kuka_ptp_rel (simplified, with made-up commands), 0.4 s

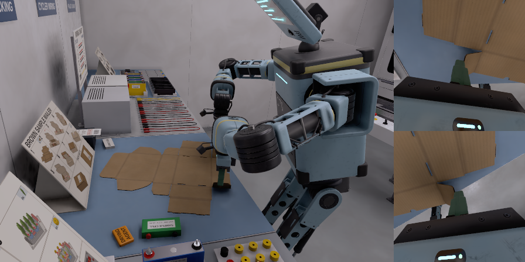R joints 96 42 -108 126 -109 79 -92, 330 -176 68, 0 -7 -100, -1 -100 7, 0. L joints 93 44 -106 126 69 -80 85, 330 179 68, 1 6 -100, -2 -100 -6, 0. Torso joints 491. Base. Camera 414 1043 647, 2 -92 -40, -100 -4 5

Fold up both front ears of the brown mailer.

R: PTP_REL {A1 -0.98, A2 -2.95, A3 3.66, A4 0.09, A5 0.85, A6 -4.07, A7 2.59}
L: PTP_REL {A1 -0.84, A2 -3.15, A3 3.41, A4 0.02, A5 1.57, A6 4.29, A7 2.33}
SET_torso({t1 -0.8})
